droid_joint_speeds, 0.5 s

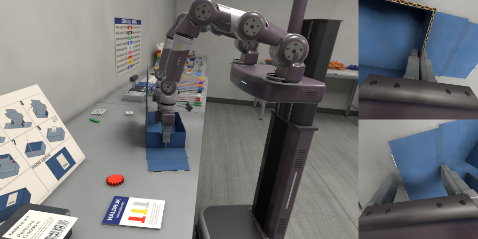R joints 10 64 13 87 12 16 -22, 461 -251 15, 0 6 -100, -1 100 6, 90. L joints -11 66 0 100 0 14 11, 461 113 46, 1 0 -100, -2 100 0, 6. Torso joints 800. Base. Camera 546 1007 478, -14 -92 -36, -99 12 6

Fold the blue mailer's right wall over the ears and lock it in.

[-0.05, 0.00, 0.00, 0.00, 0.00, 0.00, 0.05, 0.04, 0.00, 0.00, 0.00, 0.00, 0.00, 0.00, -0.01, 1.00, -0.001, 0.000, 0.000, 0.000]
